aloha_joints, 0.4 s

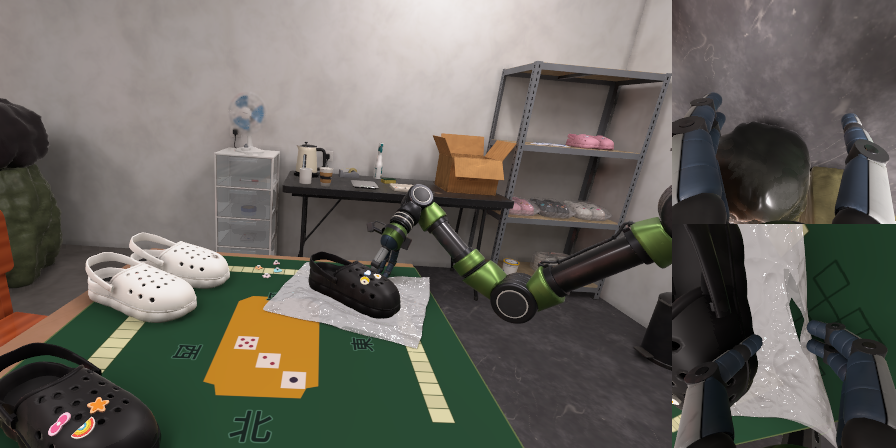R joints 40 37 91 60 -110 107, 603 -501 782, 30 8 -95, -49 -84 -22, 48, tips 0 -33 145, 12 33 146, -12 33 146. L joints 0 26 45 0 -99 0, 564 220 372, 20 0 -98, -98 0 -20, 126, tips 0 75 145, 12 -74 147, -12 -74 147. Torso joints 336. Camera 777 384 1192, -6 -95 -29, -100 3 8
[0.000, 0.447, 0.785, 0.000, -1.722, 0.000, 1.00, 0.000, 0.075, 0.145, 0.012, -0.074, 0.147, -0.012, -0.074, 0.147, 0.704, 0.646, 1.582, 1.040, -1.913, 1.875, 0.38, 0.000, -0.033, 0.145, 0.012, 0.033, 0.146, -0.012, 0.033, 0.146, 0.336]

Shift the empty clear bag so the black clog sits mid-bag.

[0.000, 0.447, 0.784, 0.000, -1.722, 0.001, 1.00, 0.000, 0.075, 0.145, 0.012, -0.074, 0.147, -0.012, -0.074, 0.147, 0.701, 0.643, 1.584, 1.037, -1.913, 1.870, 0.51, 0.000, -0.041, 0.145, 0.012, 0.040, 0.147, -0.012, 0.040, 0.146, 0.336]
